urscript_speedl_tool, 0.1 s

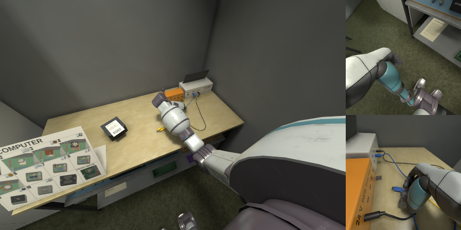R 46 697 661, 6 90 43, 99 0 -13, 5, tips 24 40 133, 27 77 135, 9 54 93. L -233 845 -151, 47 88 7, 88 -47 6, 119, tips 21 14 152, 30 -130 154, 6 -130 154. Base. Head -31 49. Camera 1496, 0 75 66, 100 0 0

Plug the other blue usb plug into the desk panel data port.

speedl(in_tool([0.000, 0.000, 0.000, 0.00, 0.00, 0.00]), a=5) # right
rq_move(243) # right
set_thumb([0.001, 0.016, 0.003]) # right
set_index([0.000, -0.021, 0.000]) # right
set_middle([0.000, 0.000, 0.000]) # right
speedl(in_tool([0.000, 0.000, 0.000, 0.00, 0.00, 0.00]), a=5) # left
rq_move(0) # left
set_thumb([0.000, 0.000, 0.000]) # left
set_index([0.000, 0.000, 0.000]) # left
set_middle([0.000, 0.000, 0.000]) # left
set_base([0.000, 0.000, 0.00])
set_head([0.00, 0.00])
